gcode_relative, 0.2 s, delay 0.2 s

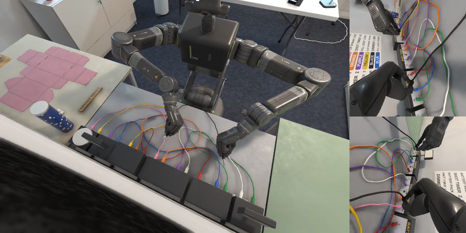R 620 16 105, 63 -23 -74, 33 94 -1, 1, tips 15 36 124, 16 59 125, 7 45 63, -10 43 56, -22 41 51. L 620 279 105, 63 21 -75, -32 95 0, 2, tips 16 -35 124, 16 -58 125, 7 -45 63, -10 -43 56, -22 -42 51. Base. Camera 872 182 789, -44 -22 -87, -40 91 -3

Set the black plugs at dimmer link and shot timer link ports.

T1 G91 G1 X17.3 Y22.7 Z-16.7 A-0.3 B0.2 C5.8 S0.0
T2 G91 G1 X16.9 Y-12.3 Z-16.5 A-0.3 B0.2 C-5.6 S0.0
T2 M100 (thumb) 0.0 5.2 1.0
T2 M100 (index) -1.0 -4.0 1.0
T2 M100 (middle) 0.0 1.0 1.1
T2 M100 (little) -0.4 1.0 0.9
